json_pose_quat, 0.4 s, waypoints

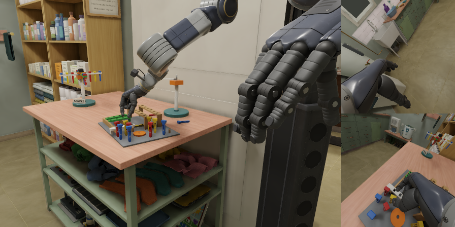R 392 -424 906, 28 20 -94, 58 -81 0, 11, tips 14 28 124, 15 65 125, 6 43 74, -10 40 66, -21 39 59. L 284 406 1129, 0 0 -100, -100 0 0, 96, tips 15 12 123, 21 -106 124, 4 -106 125, -13 -107 122, -28 -104 102. Base. Camera 486 626 1215, -26 -92 -28, -96 27 0
{"right": {"position": [0.392, -0.424, 0.906], "rotation": [0.052, -0.937, -0.302, -0.166], "gripper": 0.011, "thumb": [0.014, 0.028, 0.124], "index": [0.015, 0.065, 0.125], "middle": [0.006, 0.043, 0.074], "ring": [-0.010, 0.040, 0.066], "little": [-0.021, 0.039, 0.059]}, "left": {"position": [0.284, 0.406, 1.129], "rotation": [0.002, 0.707, -0.707, 0.000], "gripper": 0.096, "thumb": [0.015, 0.012, 0.123], "index": [0.021, -0.106, 0.124], "middle": [0.004, -0.106, 0.125], "ring": [-0.013, -0.107, 0.122], "little": [-0.028, -0.104, 0.102]}, "base": [0.000, 0.000, 0.000]}

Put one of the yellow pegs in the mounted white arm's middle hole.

{"right": {"position": [0.389, -0.425, 0.878], "rotation": [0.057, -0.934, -0.310, -0.167], "index": [0.015, 0.066, 0.125], "little": [-0.021, 0.039, 0.060]}, "left": {"rotation": [0.001, 0.707, -0.707, 0.000]}}
